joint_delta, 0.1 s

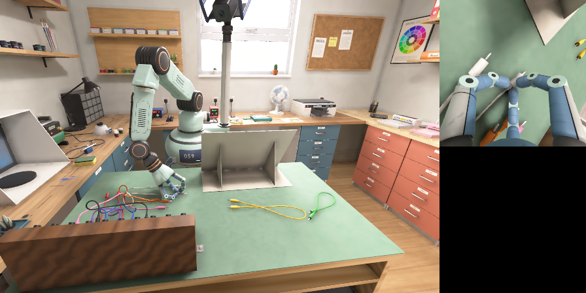R joints 26 47 112 54 43 -99, 402 -61 826, 5 55 -83, 91 32 27, 14, tips 0 -14 132, 13 8 133, -13 9 133. Torso joints 307. Base. Camera 1138 15 1339, -92 13 -38, 13 99 1

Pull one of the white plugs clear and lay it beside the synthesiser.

R500505497506502491486t500504501i495497500m504496500 B500500500
